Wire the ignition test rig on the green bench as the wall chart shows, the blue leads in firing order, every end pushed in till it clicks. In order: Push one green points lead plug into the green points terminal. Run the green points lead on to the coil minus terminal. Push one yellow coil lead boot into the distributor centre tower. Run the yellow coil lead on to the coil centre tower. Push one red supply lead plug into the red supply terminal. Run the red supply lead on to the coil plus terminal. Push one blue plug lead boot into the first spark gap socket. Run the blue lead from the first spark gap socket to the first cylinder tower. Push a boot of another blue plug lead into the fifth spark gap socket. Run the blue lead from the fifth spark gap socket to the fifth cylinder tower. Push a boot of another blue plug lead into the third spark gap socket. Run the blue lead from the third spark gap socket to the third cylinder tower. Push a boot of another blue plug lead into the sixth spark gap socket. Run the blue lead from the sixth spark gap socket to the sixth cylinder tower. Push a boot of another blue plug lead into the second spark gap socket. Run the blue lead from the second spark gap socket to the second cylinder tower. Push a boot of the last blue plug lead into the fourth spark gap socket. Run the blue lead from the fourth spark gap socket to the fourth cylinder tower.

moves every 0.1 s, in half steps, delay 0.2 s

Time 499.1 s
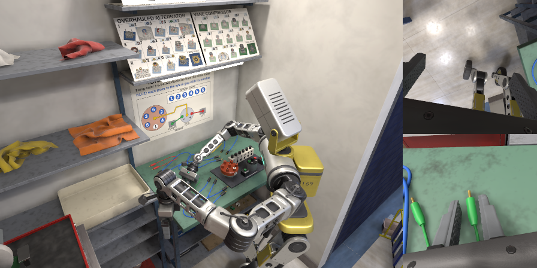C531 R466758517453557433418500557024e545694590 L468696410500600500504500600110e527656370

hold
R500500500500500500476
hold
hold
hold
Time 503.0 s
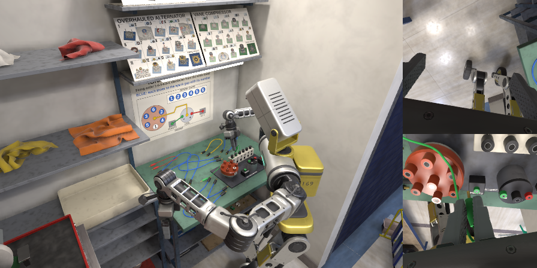C531 R549721570520593470560513579010e608669602 L468696410500600500504500600110e527656370

R545552459492512477500
R525556476495506486500
R510554490
R501544498
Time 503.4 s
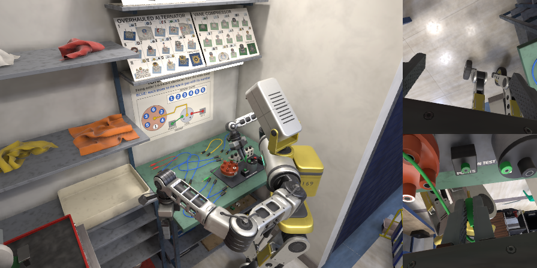C531 R563733557539583459572501570010e608667602 L468696410500600500504500600110e527656370

R500524500
R500508500
hold
hold
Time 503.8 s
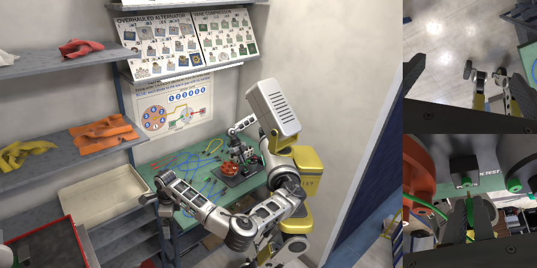C531 R564741557540582458572500570010e604667603 L468696410500600500504500600110e527656370

hold
R498502503
R495506506
R495508506
R498510503
R499510502
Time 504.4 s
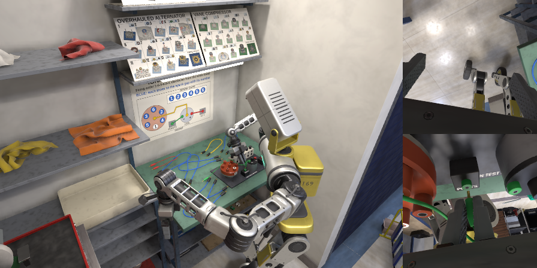C531 R563741557540582459572500570010e603667603 L468696410500600500504500600110e527656370

R500512500
R500512500
R500518500
R500522500
